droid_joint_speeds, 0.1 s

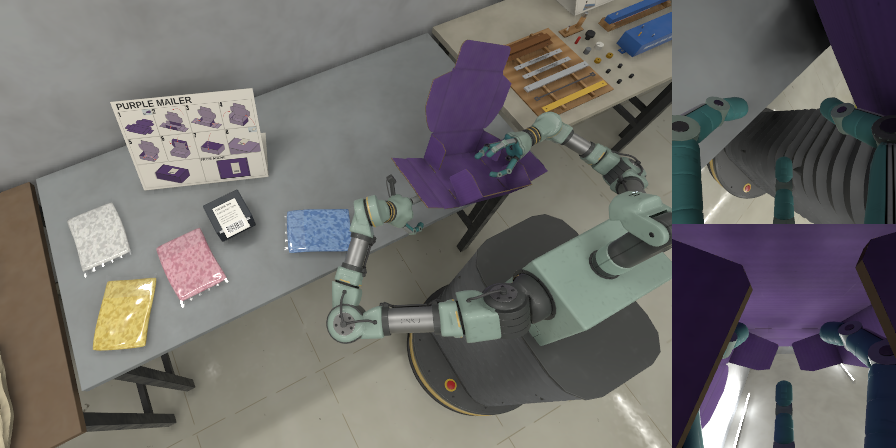R joints 40 49 -39 100 -66 72 29, 463 -116 901, -2 99 -15, -87 5 49, 72, tips 0 -44 147, 38 22 147, -38 22 147. L joints 52 64 -41 117 -89 85 -68, 410 188 918, 2 -77 -64, 1 -64 77, 73, tips 0 44 147, 38 -22 147, -39 -22 147. Torso joints 248. Base. Camera 26 657 1978, 39 -20 -90, -46 -89 0

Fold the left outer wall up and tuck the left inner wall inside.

[0.00, 0.00, 0.00, 0.00, 0.00, 0.00, 0.00, 0.49, 0.000, 0.000, 0.000, 0.000, 0.000, 0.000, 0.000, 0.000, 0.000, 0.00, 0.00, 0.00, -0.01, 0.00, 0.00, -0.02, 0.49, 0.000, -0.016, -0.009, 0.000, 0.000, 0.000, 0.000, 0.000, 0.000, 0.000, 0.000, 0.000, 0.00]
